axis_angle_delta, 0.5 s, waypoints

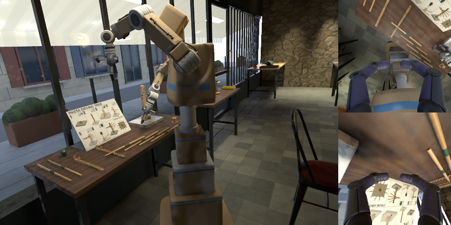R 337 -321 75, 48 15 -87, -8 99 12, 22, tips 0 -20 130, 0 19 130. L 405 48 458, 0 0 -100, 0 -100 0, 22, tips 0 20 130, 0 -19 130. Base. Camera 147 1193 582, -2 -96 -28, -100 5 -8

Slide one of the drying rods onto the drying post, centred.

right position: 5.3 14.7 -1.6; rotation: 0.17 0.04 0.99 33.2; gripper: 2.2; thumb: 0.0 0.1 0.0; index: 0.0 0.0 0.0
left position: 0.0 0.0 0.0; rotation: -0.98 0.15 0.13 0.1; gripper: 2.2; thumb: 0.0 0.0 -0.1; index: 0.0 0.0 0.0
